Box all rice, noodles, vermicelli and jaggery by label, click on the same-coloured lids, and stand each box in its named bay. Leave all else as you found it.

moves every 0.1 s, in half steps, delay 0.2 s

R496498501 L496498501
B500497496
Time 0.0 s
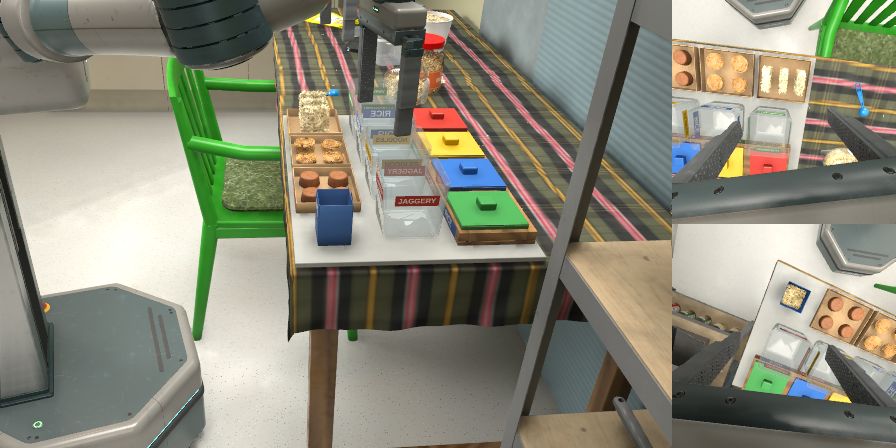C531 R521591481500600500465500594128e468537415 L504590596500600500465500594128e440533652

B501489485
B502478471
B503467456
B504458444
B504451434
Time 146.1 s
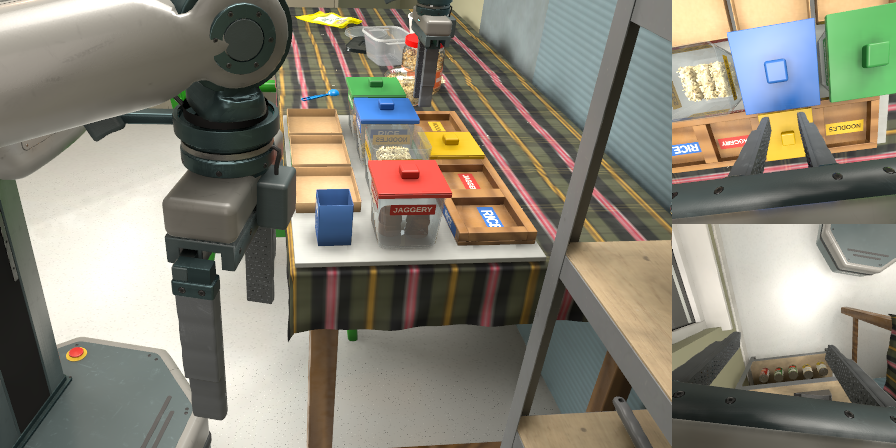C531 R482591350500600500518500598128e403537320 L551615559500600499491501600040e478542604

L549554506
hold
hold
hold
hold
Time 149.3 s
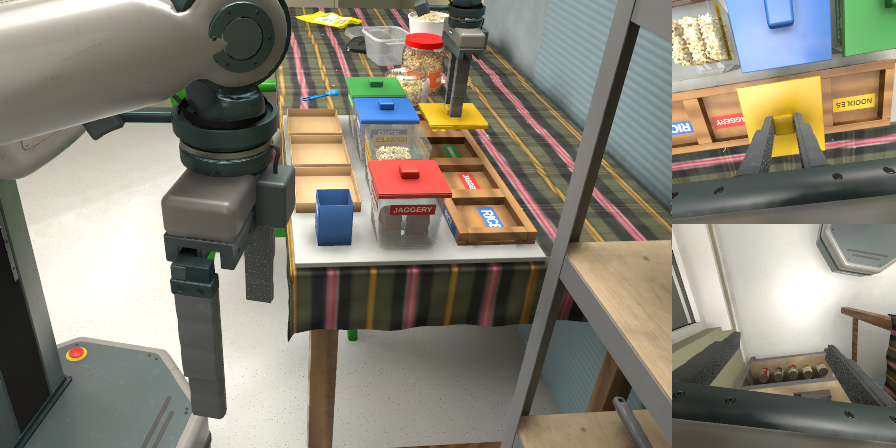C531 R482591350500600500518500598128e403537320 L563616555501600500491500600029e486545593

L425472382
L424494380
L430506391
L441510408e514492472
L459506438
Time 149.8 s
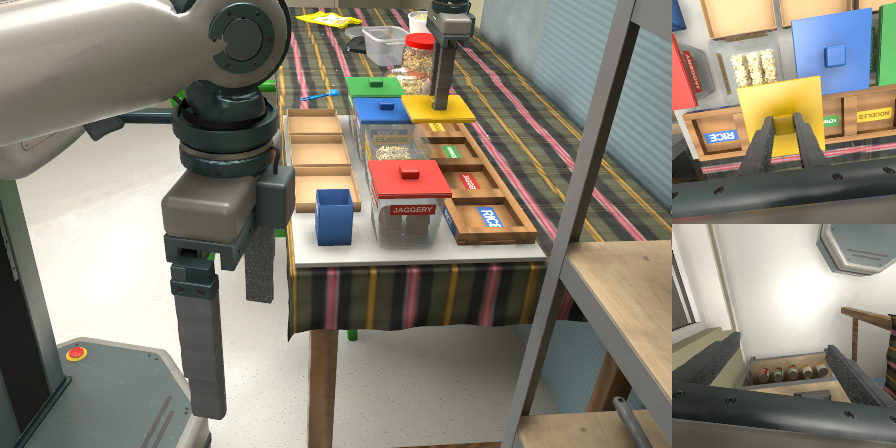C531 R482591350500600500518500598128e403537320 L551607534500600501491499600029e486537591

hold
L489500487
hold
hold
hold
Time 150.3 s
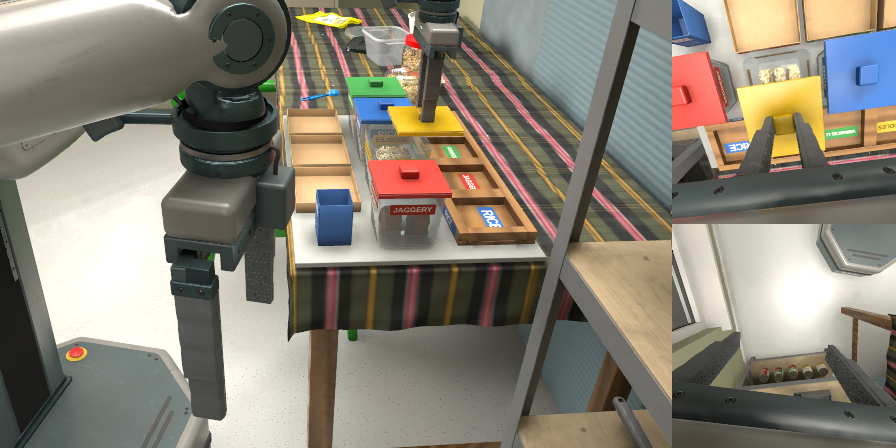C531 R482591350500600500518500598128e403537320 L545608524500600500491500600029e487536587

hold
L467506503495500504500
L440514504490500508500
L429524504489500510500
L440528504490500508500
L462528501
L481524500
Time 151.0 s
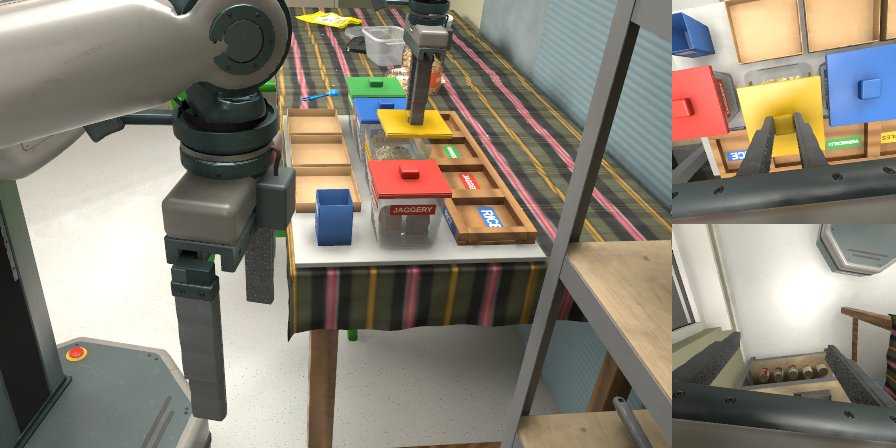C531 R482591350500600500518500598128e403537320 L540610524498600498491502600029e485538592

L488516496
L489510493
L492506494502500499500
L495506498503500497500
L497508499508500493500
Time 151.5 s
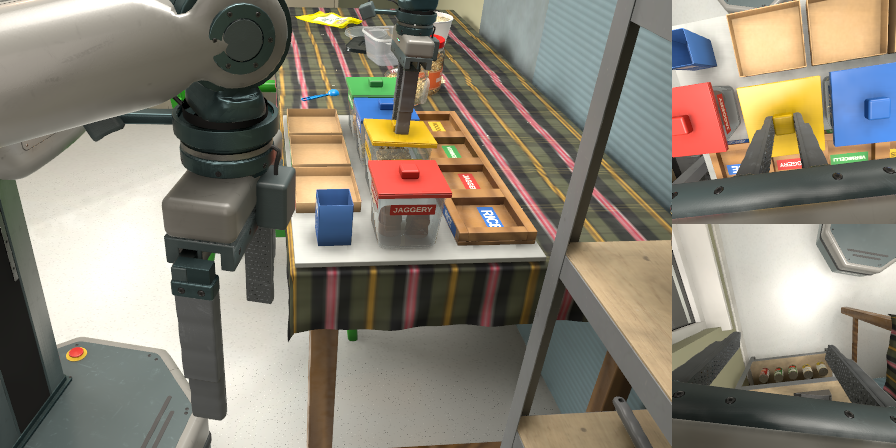C531 R482591350500600500518500598128e403537320 L534615524495600494491505599029e484540595

L498514501510500492500
L498520501508500493500
L499526503
L499534503501500497500
L499542504
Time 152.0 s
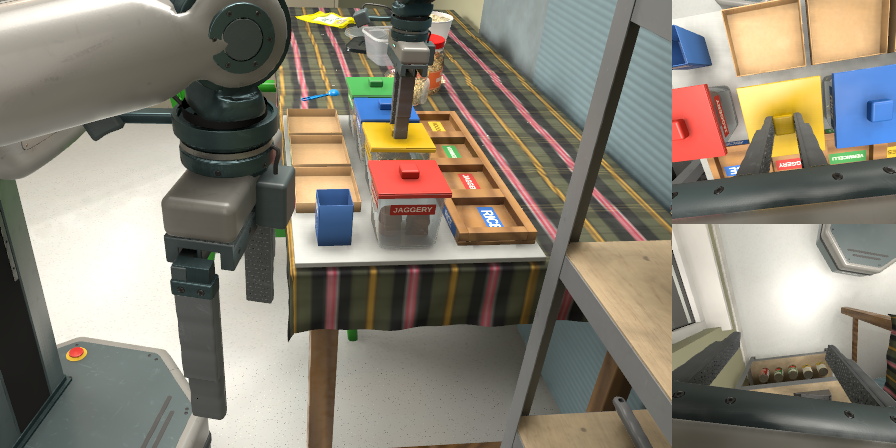C531 R482591350500600500518500598128e403537320 L533616524499600499491501600029e485540593

L499542503
L499538503501500502500
L499522503e504506494
L497504503e499494498
L497500503
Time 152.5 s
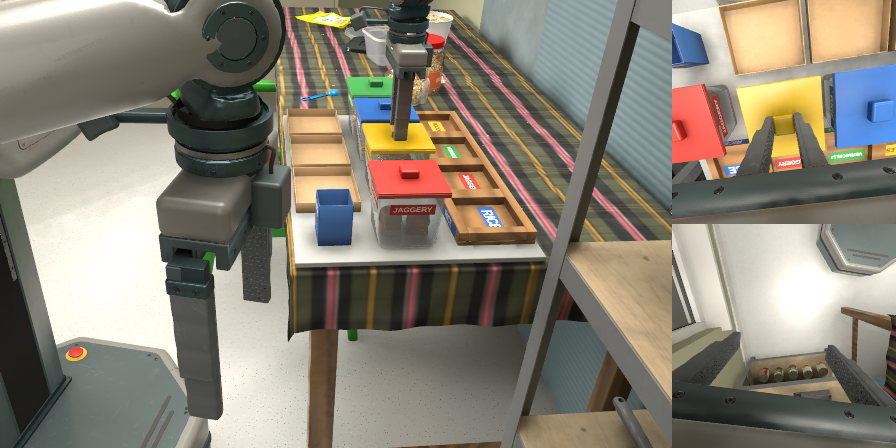C531 R481591350500600500518500598128e403537320 L533617524501600500491500600029e485541593

hold
hold
hold
hold
L499500503
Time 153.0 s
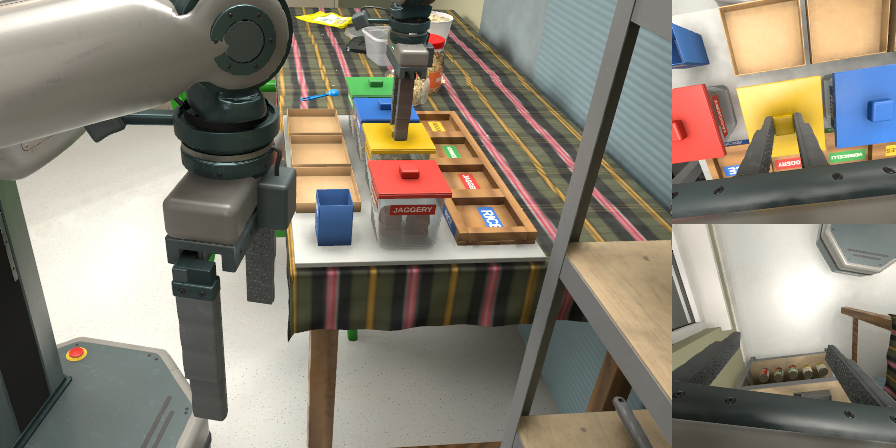C531 R482591350500600500518500598128e403537320 L533617523500600500491500600029e485539593

L499496503
L508468504
L521436505
L551410506
L579408508
L610426510
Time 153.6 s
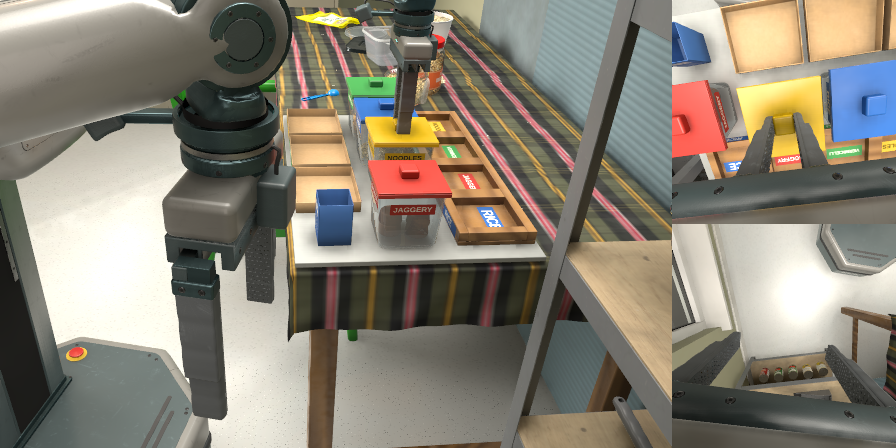C531 R482591350500600500518500598128e403537320 L534614524499600500491500600029e485538593

L628448515
L634470532e539500417
L628488551
L603500583
L572508610
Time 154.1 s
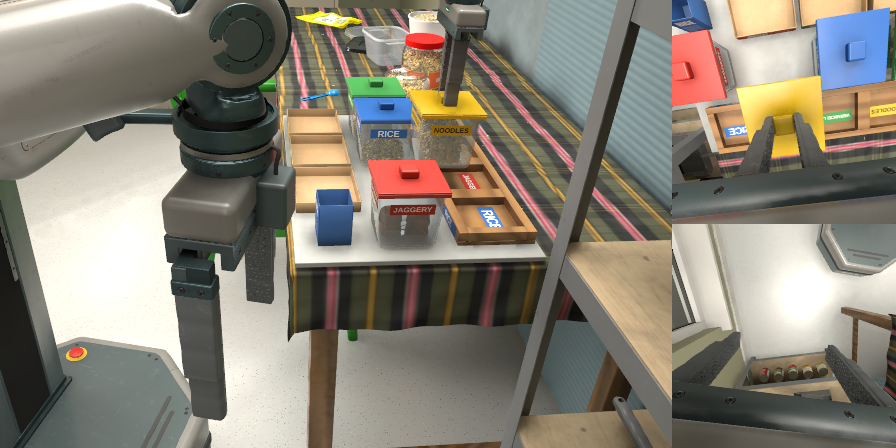C531 R482591350500600500518500598128e403537320 L557600527498600500491500600029e490535581

L537512635
L509514647
L489514652
L481514651
L478514650
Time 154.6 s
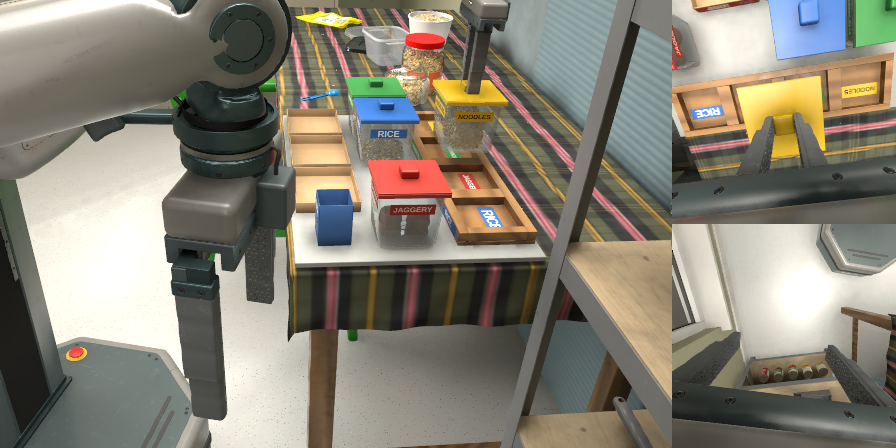C531 R482591350500600500518500598128e403537320 L568602549499600500491500600029e491538581

L477514648e460514569
L477514648e460512563
L479514645e462512556
L480512630e469514545
L483510610e476514534
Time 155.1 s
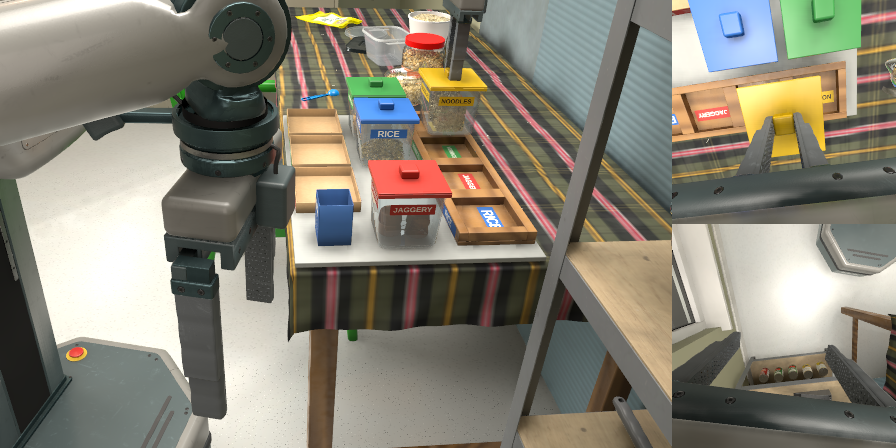C531 R482591350500600500518500598128e403537320 L565605577500600500491500600029e483540597

L487506572e483508519
L492500539502500499500
hold
hold
hold
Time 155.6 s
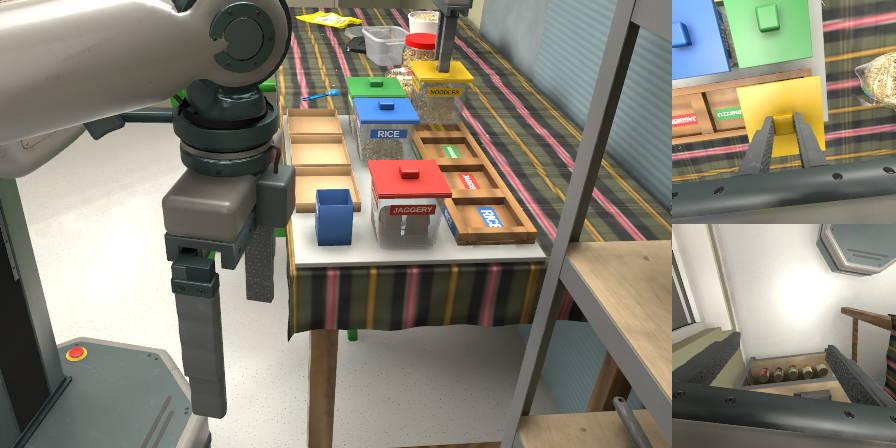C531 R482591350500600500518500598128e403537320 L563608594500600500491500600029e478542604

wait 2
L497508497
L496520495499498498500
L497530497
L497534499
L497534499
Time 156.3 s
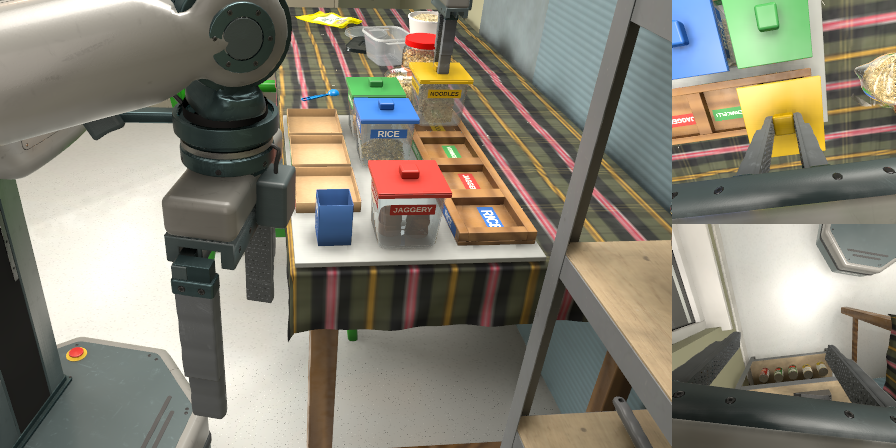C531 R482591350500600500518500598128e403537320 L563609594500600500490500600029e478543605

L497532499
L497522499
hold
hold
hold
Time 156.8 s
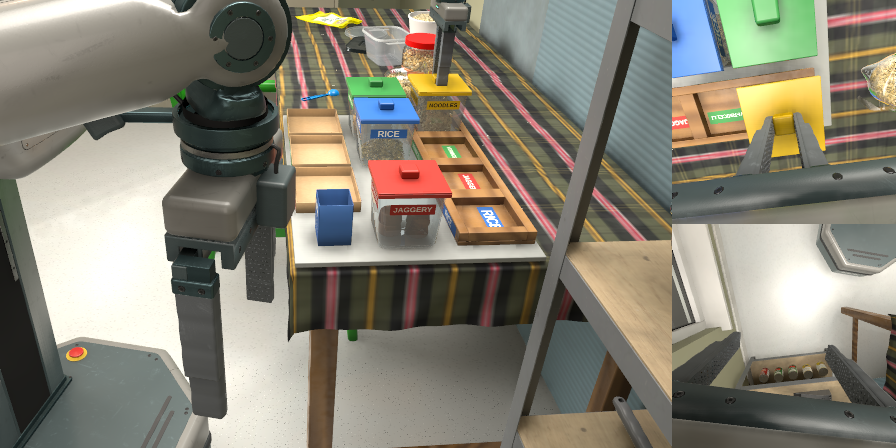C531 R482591350500600500518500598128e403537320 L563615594501600500490500599029e477546606

hold
L496506501500500500511
hold
hold
hold
L496490499
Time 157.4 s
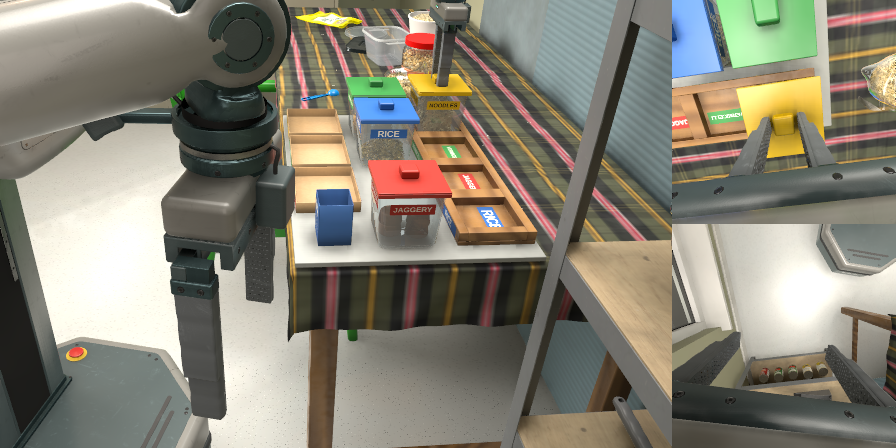C531 R482591350500600500518500598128e403537320 L563615594501600500490500599039e477546605

L494460500
L476440498
L441430495
L406446492
L382472490
L371496488
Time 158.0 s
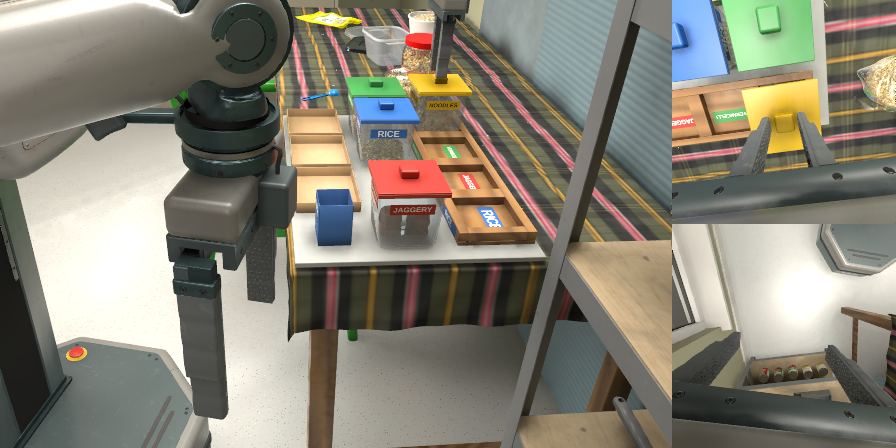C531 R482591350500600500518500598128e403537320 L560609594501600500490500599040e475543608

L368512487e411514578
L375520487e417516567
L390522490
L416520491
L449512494
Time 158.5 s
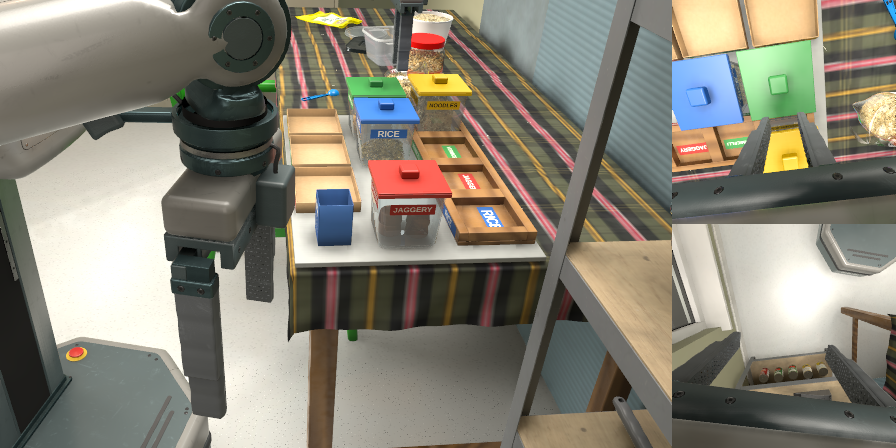C531 R482591350500600500518500598128e403537320 L537607592502600501490499599040e457544624

hold
hold
hold
hold
L496514501
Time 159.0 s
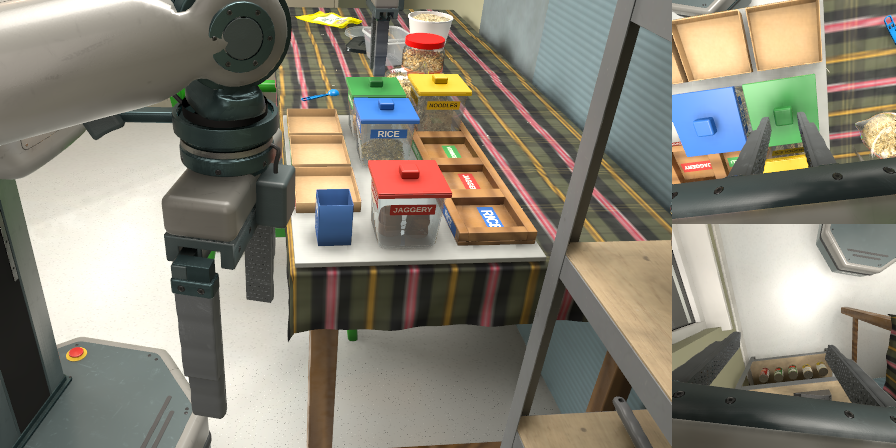C531 R482591350500600500518500598128e403537320 L527609591501600500490500599040e451546629

L496528499499500503500
L497542499
L497542499
L500532500
hold
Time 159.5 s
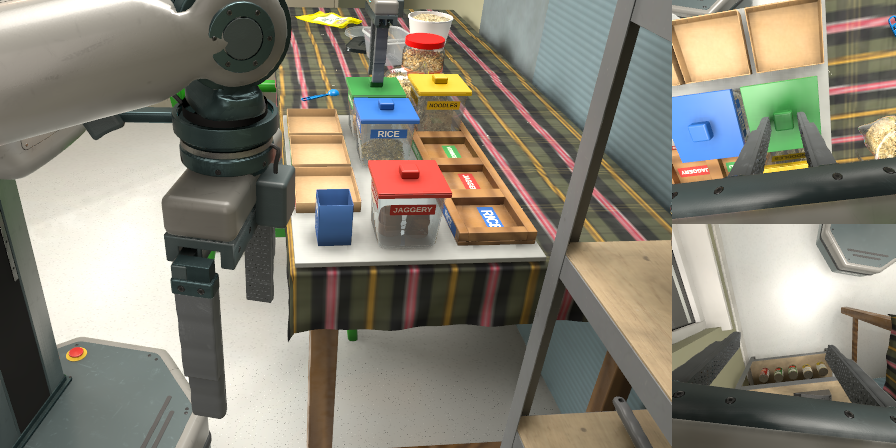C531 R482591350500600500518500598128e403537320 L527614591500600500490500599040e451547629

hold
L497500499
hold
hold
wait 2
L498498501500502500495
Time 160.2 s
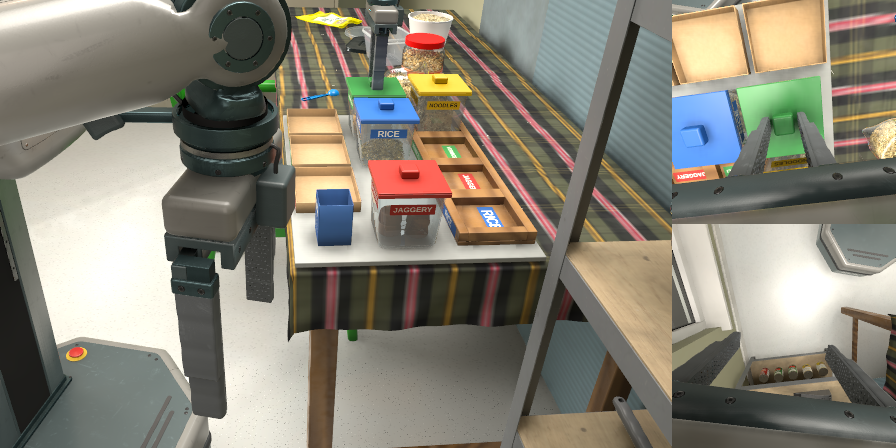C531 R482591350500600500518500598128e403537320 L527617590499600500490500599040e451548629

hold
L498498501500500500495
hold
L497498499500500500495
hold
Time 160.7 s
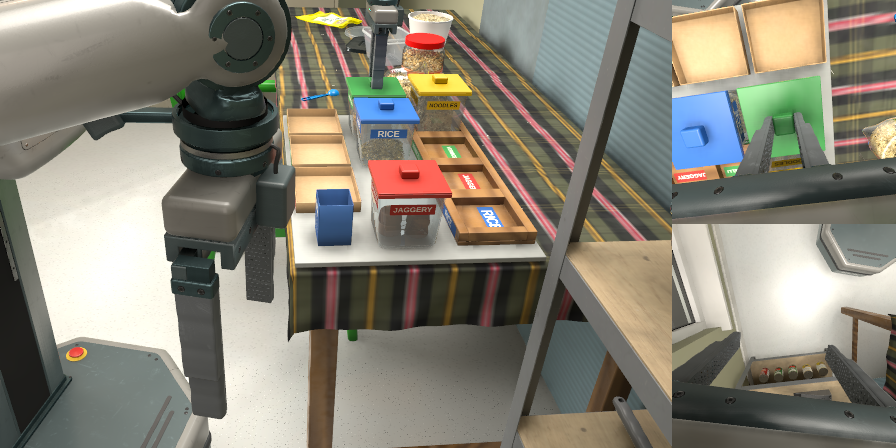C531 R482591350500600500518500598128e403537320 L527617591499600500491500600030e451548629

L497498499500500500495
hold
L498478501
L498442501
L500400500
L503366497e510454486
L511352488e521444476
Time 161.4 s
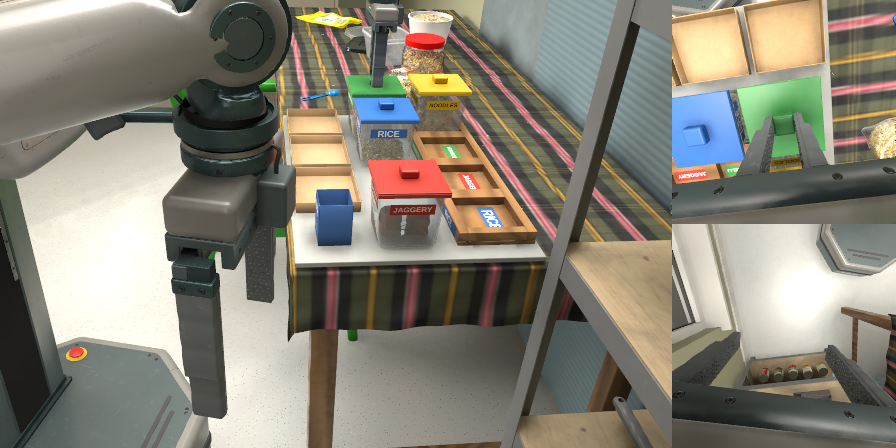C531 R482591350500600500518500598128e403537320 L527615591499600500490500600029e451548629

L524348479e536436462
L544360463e557434444
L568380445e574436426
L589412427502500499504e589442408
L606444414e600452391
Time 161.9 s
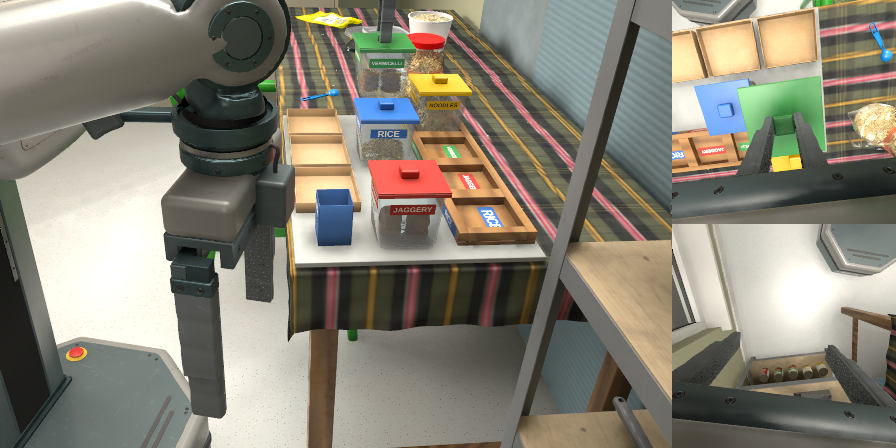C531 R482591350500600500518500598128e403537320 L530589588499600499490501600029e455538625

L616474409e604464379
L619498405e603480371
L614528409e598498373
L604558417
L581592436
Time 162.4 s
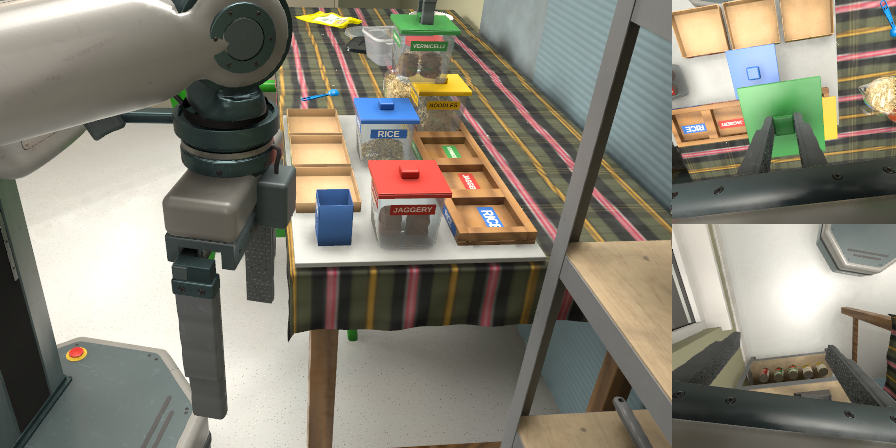C531 R482591350500600500518500598128e403537320 L550577573499600500490500600029e474528605

L552622461
L526634483
L507628495
L501598502
L496560501
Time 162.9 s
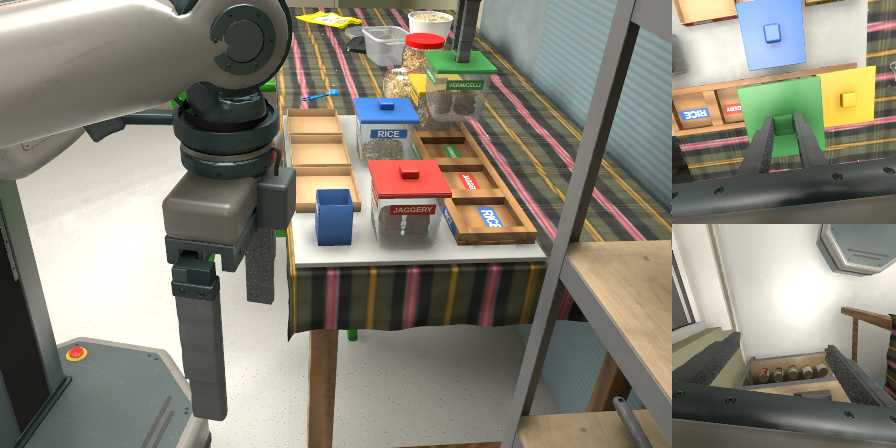C531 R482591350500600500518500598128e403537320 L565594560499600500490499600029e486535590

hold
hold
hold
L498498501
hold
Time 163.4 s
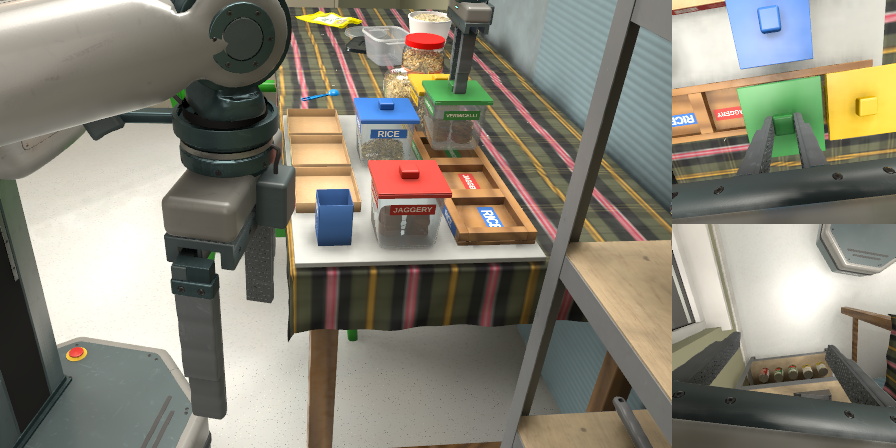C531 R482591350500600500518500598128e403537320 L566607560499600500490500600029e486541592

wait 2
L497508499
L497518499
L497530499
L496534501498502501500
L496534501
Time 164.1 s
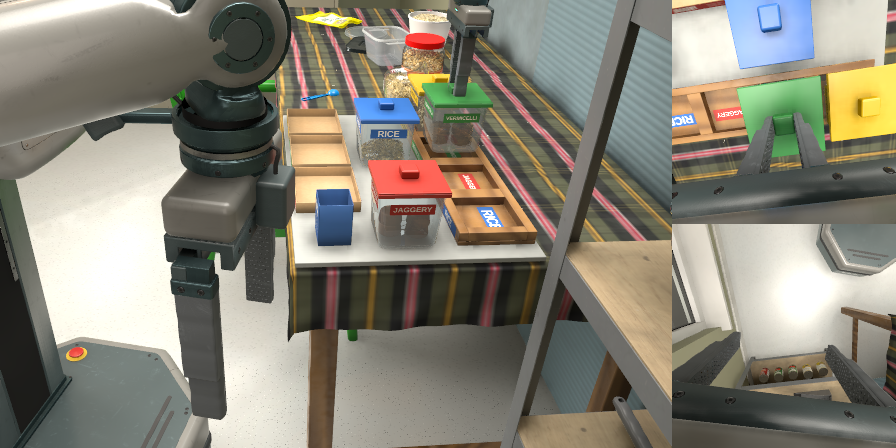C531 R482591350500600500518500598128e403537320 L566609560500600500490500600029e486542592

L496530501
L498522501
hold
hold
hold
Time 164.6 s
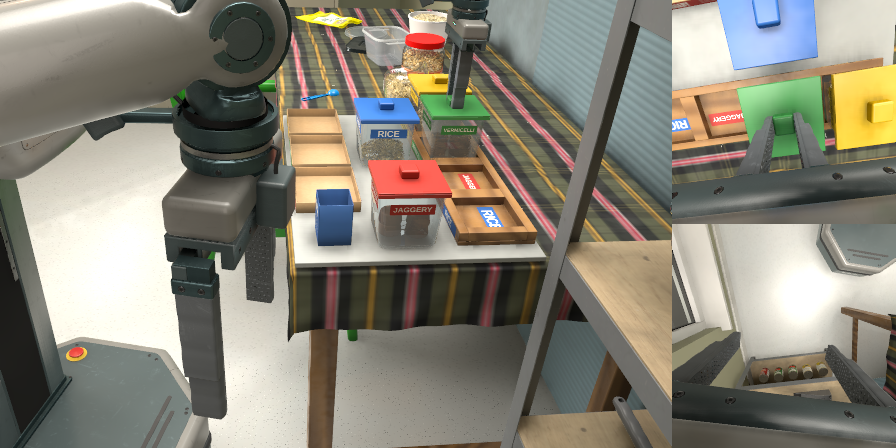C531 R482591350500600500518500598128e403537320 L565615560499600500491500600029e486545592

hold
L498504501500500500511
hold
hold
hold
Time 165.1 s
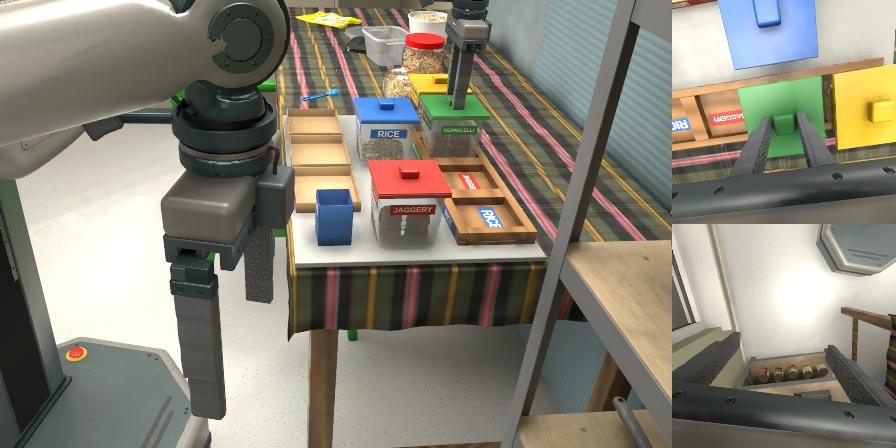C531 R482591350500600500518500598128e403537320 L566615560499600500491500600039e487545592

L497488503
L492460503e497478497
L473438501e484466514
L439430496e469460538
L406446492
L384474490
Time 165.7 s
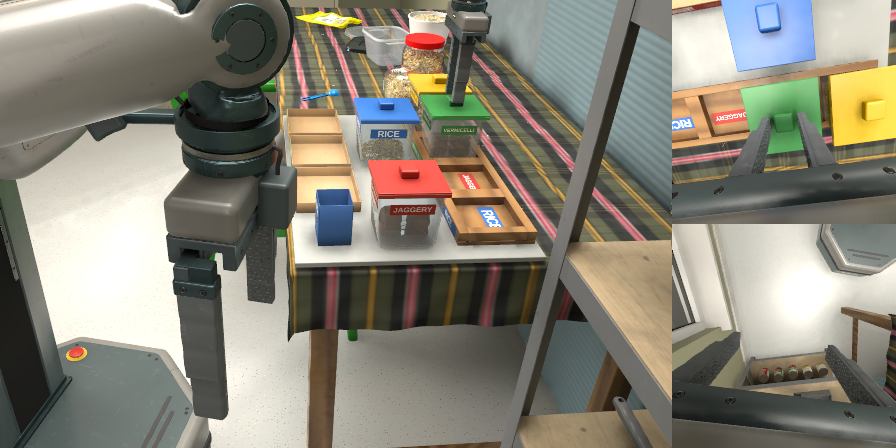C531 R482591350500600500518500598128e403537320 L564610560499600500491500600040e486543593

L373498489500500500500
L371516488
L378522490
L393520491498500501500e451512555
L419516492e464506538
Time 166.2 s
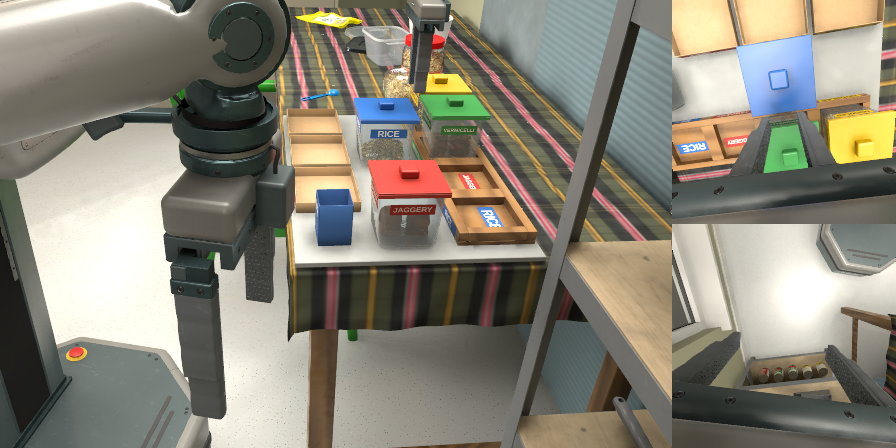C531 R482591350500600500518500598128e403537320 L542606558501600500491500600040e475540607

L450510496
L474504498
hold
hold
hold
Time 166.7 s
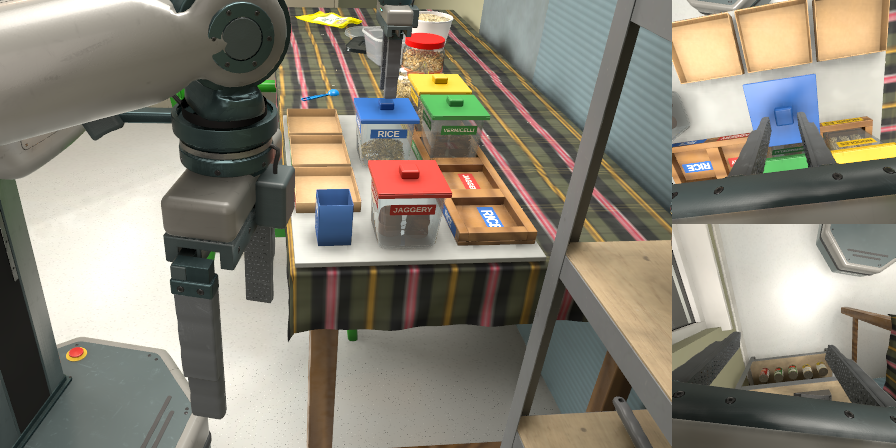C531 R482591350500600500518500598128e403537320 L530609557501600500491500600040e467541615

hold
L500514500
L500528500
L500542500502500499500
L498544501
L498532501
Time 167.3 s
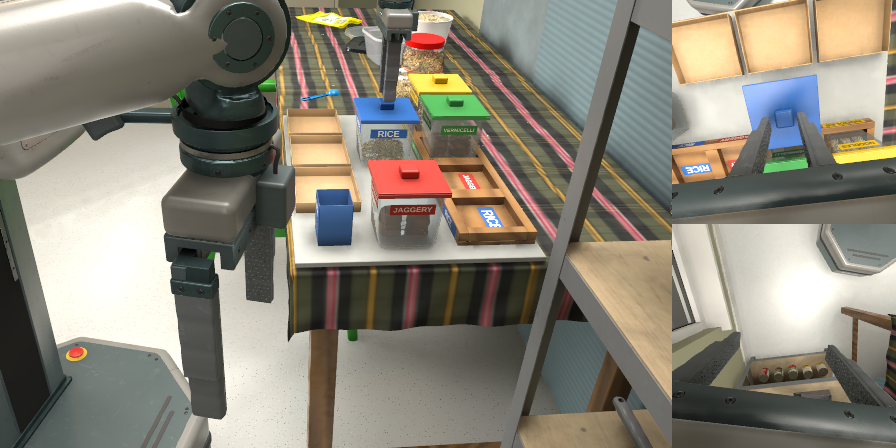C531 R482591350500600500518500598128e403537320 L530611557500600500491500600040e467542615

L498518501
hold
hold
hold
hold
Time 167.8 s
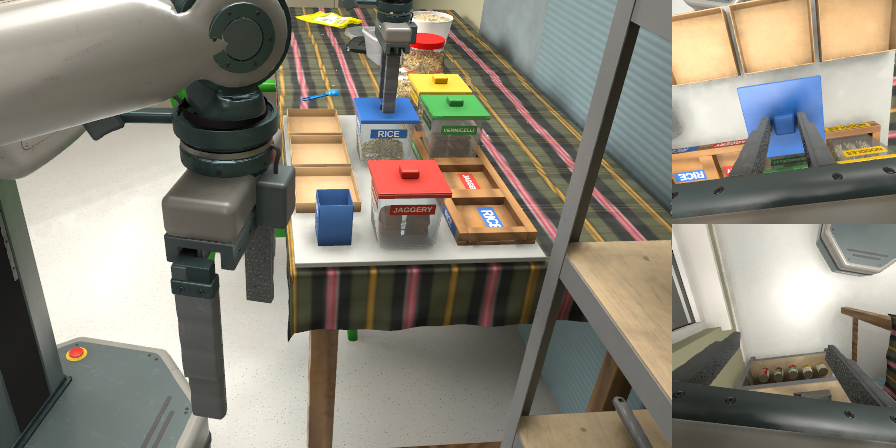C531 R482591350500600500518500598128e403537320 L530617557500600500491500600040e468544615

L498498501500500500495
hold
L498498501500500500495
hold
L498498501500500500495
hold
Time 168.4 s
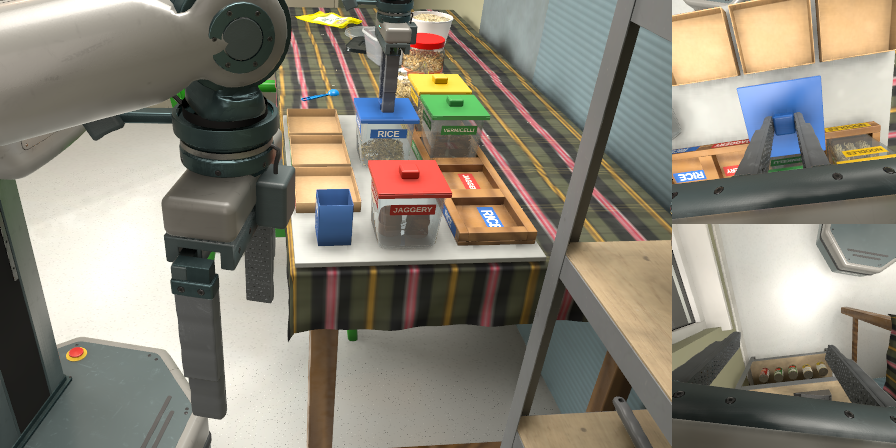C531 R482591350500600500518500598128e403537320 L530617557500600500491500600031e468544615

L498498501500500500495
hold
L500478500500500500495
L500442500
L504402492
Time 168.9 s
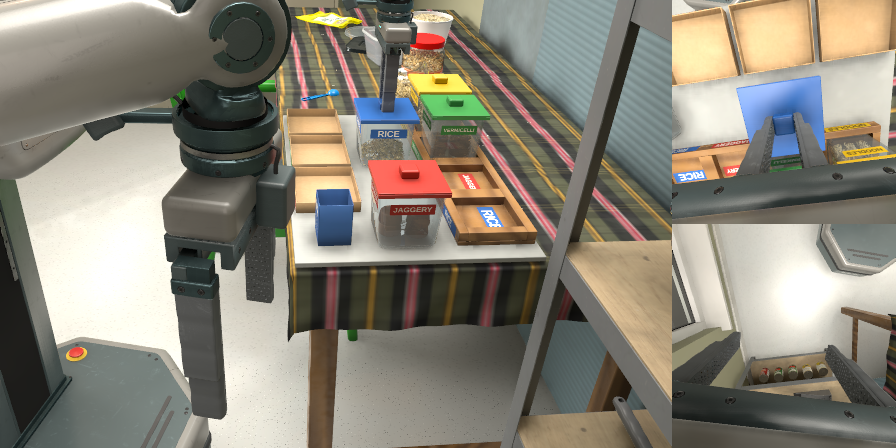C531 R482591350500600500518500598128e403537320 L530617557500600500491500600029e468544615

L507370485e509446478
L517356471e520434461
L528356454e535430441
L542372432e549434422
L556394411e562442400
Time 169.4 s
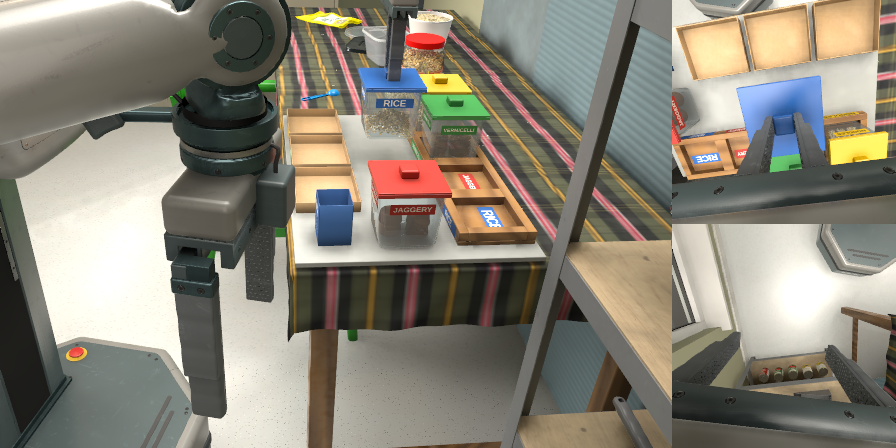C531 R482591350500600500518500598128e403537320 L532597555500600500491500600029e469537613

L568424392e570454385
L576452378e575466370
L580480372e575480362
L582500370e573494356
L582518372499498498500e569504351
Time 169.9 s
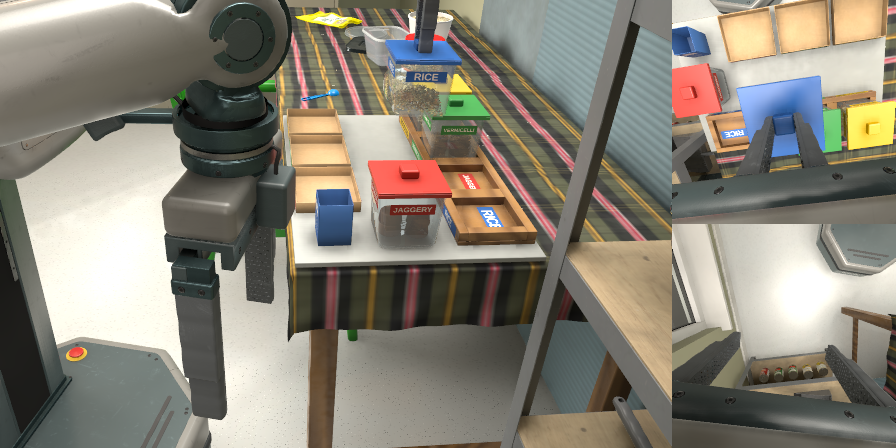C531 R482591350500600500518500598128e403537320 L544580536499600500491500600029e480526595

L580530372
L579542375
L579554379
L575570387
L566588399
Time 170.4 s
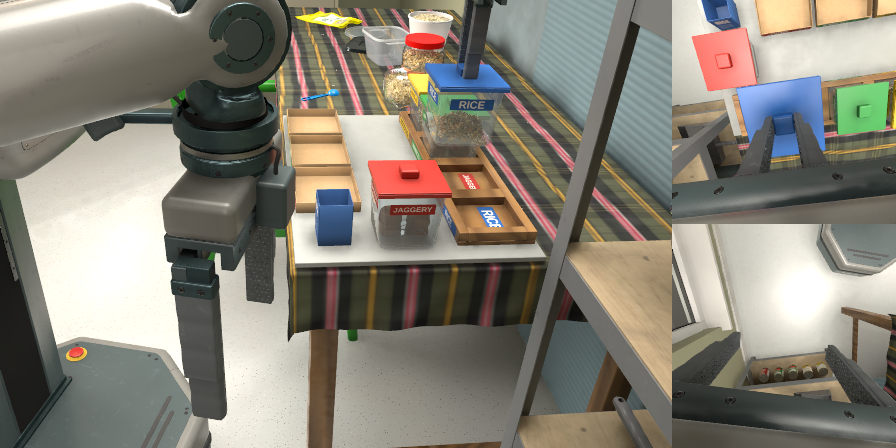C531 R482591350500600500518500598128e403537320 L559584514499600500490500600029e493526567

L551602421
L535604448
L520586472
L507554491
hold
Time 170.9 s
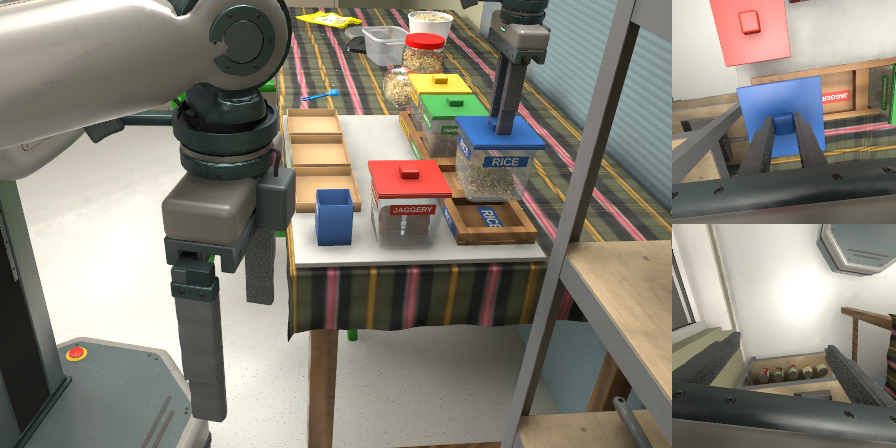C531 R482591350500600500518500598128e403537320 L571600494499600500490500600029e500537541

L498508501
hold
hold
L497498503
hold
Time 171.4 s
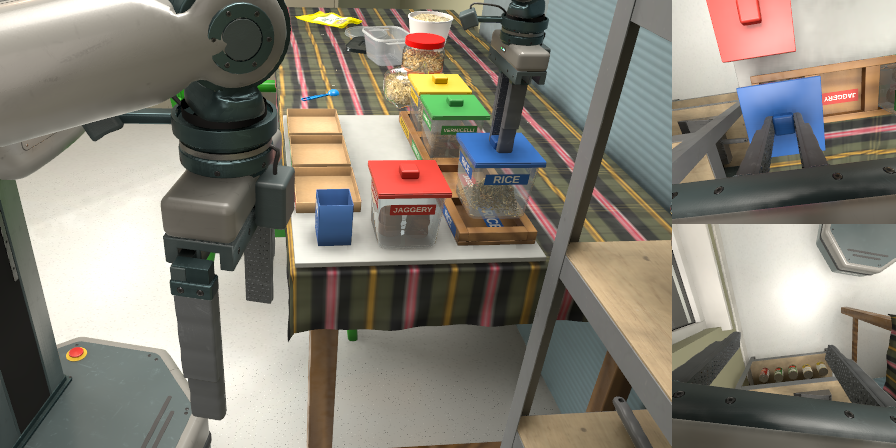C531 R482591350500600500518500598128e403537320 L572607493500600500490500600029e500541540

hold
hold
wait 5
L496508506
L494518506499500498500
L494528506
